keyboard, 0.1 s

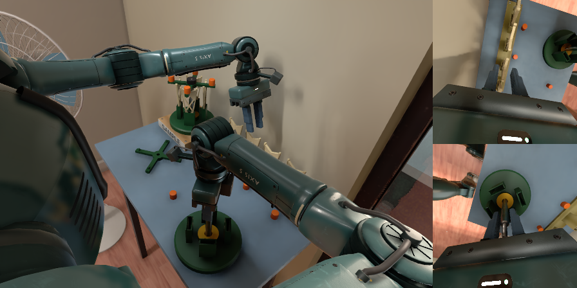R 5 500 366, -1 100 0, 22 1 97, 22. L 128 443 617, 22 93 -29, -79 0 -61, 26. Base. Camera 1430, 3 64 77, 100 -4 0

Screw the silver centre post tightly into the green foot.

R> q12
